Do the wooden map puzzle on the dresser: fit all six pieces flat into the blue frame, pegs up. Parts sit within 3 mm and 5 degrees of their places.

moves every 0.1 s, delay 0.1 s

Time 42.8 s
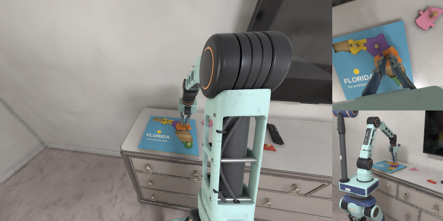C535 R529614382502598521599500489014e526507288

R499512495
R500513499499500500500
R500511500
R500507500
R500503500
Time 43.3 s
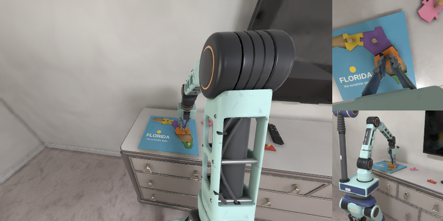C535 R528620379502598520599500489014e526507290

R500501500
hold
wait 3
R500500501
R501501502501500500500
R501502502
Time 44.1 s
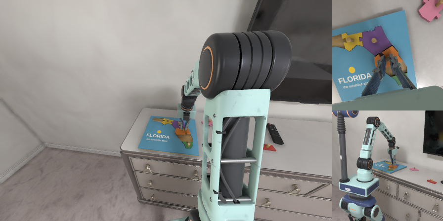C535 R528621380502598520599500489014e526507290

R501502500501501500500
R500503500
R500504500
R500506500
R500506500
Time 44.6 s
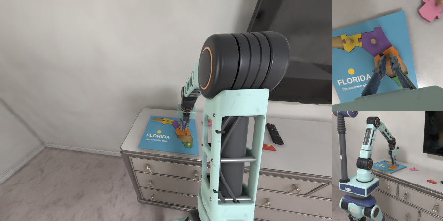C535 R529622380502598521599500488014e526508291

R500505500
R500504500
hold
R500502500
hold
hold
R500500500
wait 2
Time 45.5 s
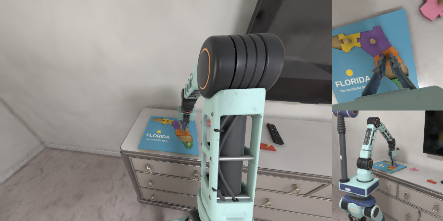C535 R529624380502598521599500488014e525508292

hold
R500500500500500500522
hold
hold
hold
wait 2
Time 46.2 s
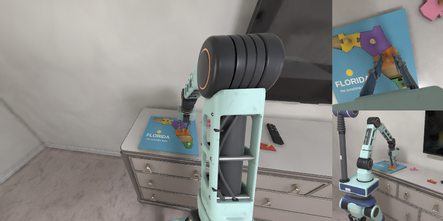C535 R529624380502598521599500488036e525508292

R500499500
R500495499
R501488498
R504479497500503500500
R511476501500510500500
R524484510500520500500
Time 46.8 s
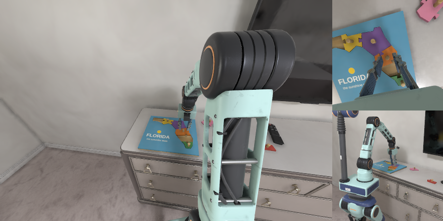C535 R530619379503598521599500487036e526507289

R537495519499529500500
R547500526499537500500
R551502528500540500500
R554502529500542499500
R552502529500541499500
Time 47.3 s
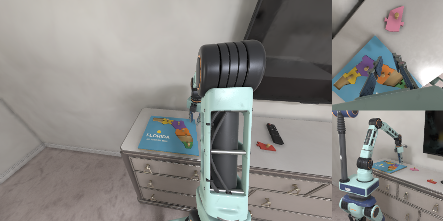C535 R550615390513598516575501434036e526512300

R550502528501540499500
R545504524501535499500
R538506519501529499500
R528509514501520499500
R516510508501511499500
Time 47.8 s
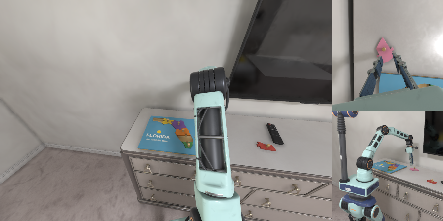C535 R576617403520598503515500401036e530529322

R508510504
R503507502500501500500
R501503500
hold
hold
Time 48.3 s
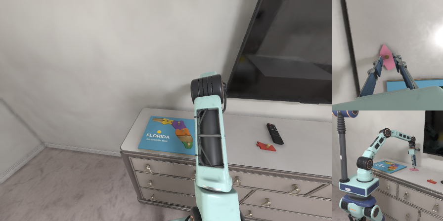C535 R581621406520598501505500400036e532534327

hold
R500503501
R501506501
R501509502
R501510502
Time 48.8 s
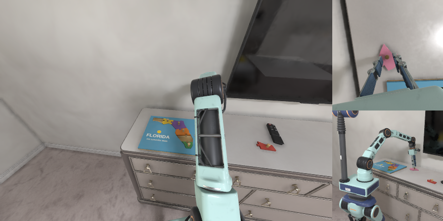C535 R581622406520598501505500400036e532535327

R501507501
R501503500
hold
hold
hold
hold
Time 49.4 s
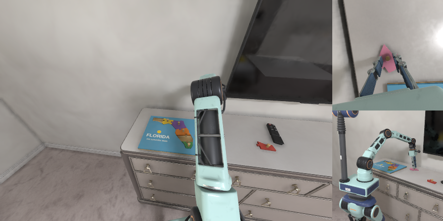C535 R581625406520598501505500400036e533536328

hold
R500500500500500500464
hold
hold
hold
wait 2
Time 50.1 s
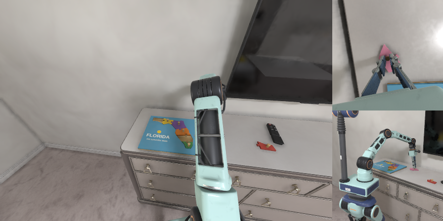C535 R581625406520598501505500400015e533536328

R499497500
R498492500
R496484499500499500500
R492474498500496500500
R486474493500487500500
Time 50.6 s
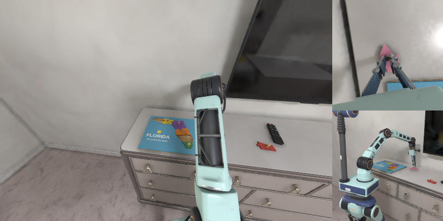C535 R580622406520598501506500400015e532534327

R480483487500475500500
R475493482500465500500
R472498478499458500500
R469499477499455501500
R468499476499453501500
